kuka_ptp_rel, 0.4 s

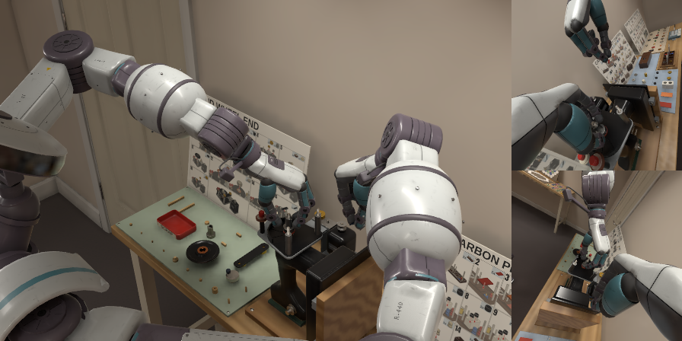R joints 122 60 -78 98 116 -78 -39, 697 -256 1135, -1 -4 -100, 20 98 -4, 0, tips 21 49 153, 25 68 155, 9 55 85. L joints 134 33 -102 116 69 -54 55, 668 -83 1054, 3 -3 -100, -78 63 -5, 23, tips 21 -36 153, 34 -79 155, 9 -80 154. Torso joints 424. Base. Camera -111 -908 1948, 53 63 -56, 75 -67 -4

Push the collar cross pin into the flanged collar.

L: PTP_REL {A1 1.61, A2 0.29, A3 2.00, A4 -1.03, A5 3.93, A6 -0.75, A7 -2.88}
